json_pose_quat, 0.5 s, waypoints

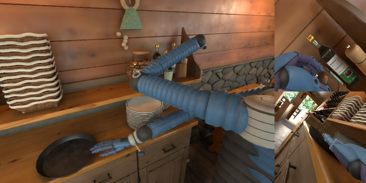R 440 636 920, 8 48 -87, 34 81 48, 31, tips 62 120 84, 27 161 111, 4 173 117, -18 162 113. L 710 -52 1367, 46 -2 -89, -89 3 -46, 50, tips 15 -9 145, 23 -74 142, 6 -74 142, -11 -69 137. Camera -116 731 1558, 83 -40 -39, -45 -89 -4
{"right": {"position": [0.440, 0.636, 0.920], "rotation": [0.005, -0.178, -0.951, -0.251], "gripper": 0.031, "thumb": [0.062, 0.120, 0.084], "index": [0.027, 0.161, 0.111], "middle": [0.004, 0.173, 0.117], "ring": [-0.018, 0.162, 0.113]}, "left": {"position": [0.710, -0.052, 1.367], "rotation": [0.162, -0.673, 0.701, -0.171], "gripper": 0.050, "thumb": [0.015, -0.009, 0.145], "index": [0.023, -0.074, 0.142], "middle": [0.006, -0.074, 0.142], "ring": [-0.011, -0.069, 0.137]}}

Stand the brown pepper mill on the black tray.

{"right": {"position": [0.440, 0.636, 0.916], "rotation": [0.011, -0.181, -0.953, -0.242], "index": [0.027, 0.161, 0.110], "middle": [0.004, 0.172, 0.118], "ring": [-0.019, 0.155, 0.121]}, "left": {"position": [0.619, 0.029, 1.367], "rotation": [0.147, -0.697, 0.681, -0.168], "gripper": 0.035, "thumb": [0.016, -0.020, 0.145], "index": [0.022, -0.065, 0.140], "middle": [0.006, -0.069, 0.140]}}
